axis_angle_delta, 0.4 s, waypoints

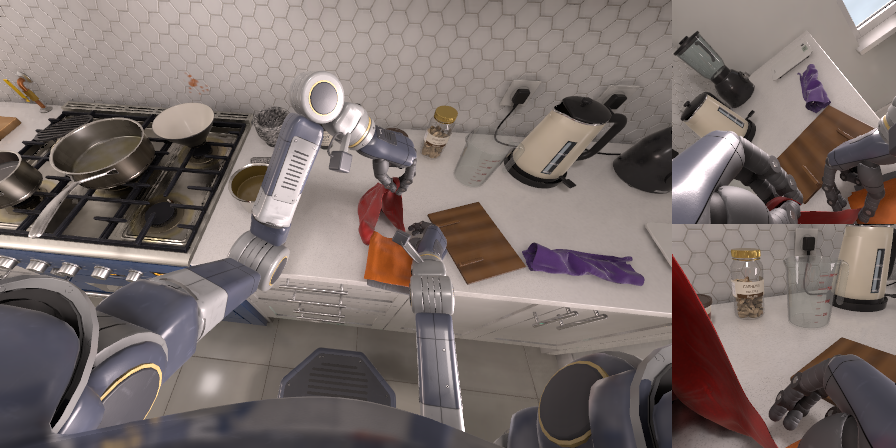R 450 -149 478, 54 33 -78, 69 -71 18, 23, tips 15 28 124, 24 66 126, 6 67 125, -10 40 66, -22 39 60. L 457 -77 653, 2 -17 -99, -11 98 -17, 0, tips 18 -48 121, 24 -56 126, 6 -49 123, -10 -43 56, -22 -42 51. Base. Head 6 57. Camera 102 7 1050, 54 5 -84, 10 -100 0

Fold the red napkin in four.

right position: 0.1 0.0 -0.2; gripper: 1.9; thumb: 0.0 0.2 0.0; index: 0.0 -0.1 0.0; middle: 0.0 -0.3 0.0; ring: 0.0 0.0 0.0; little: 0.0 0.0 -0.1
left position: 0.0 0.0 0.0; thumb: -0.1 -1.1 -0.5; index: -0.2 1.1 -0.5; middle: 0.0 0.4 -0.2; ring: 0.0 0.0 0.0; little: 0.1 0.1 0.1
base: 0.0 0.0 0.0
